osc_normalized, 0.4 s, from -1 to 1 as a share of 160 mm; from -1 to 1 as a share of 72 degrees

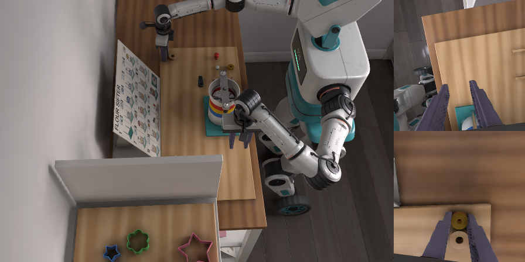R 646 -277 27, 0 0 -100, -18 -98 0, 29. L 394 323 270, -1 0 -100, 100 -1 -1, 38. Base. Camera 602 1020 1569, -5 -50 -86, -100 5 2

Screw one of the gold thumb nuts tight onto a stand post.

[0.000, 0.000, 0.113, 0.000, 0.000, 0.007, 1.00, 0.000, 0.000, 0.000, 0.000, 0.000, 0.000, 0.40, 0.000, 0.000, 0.000]
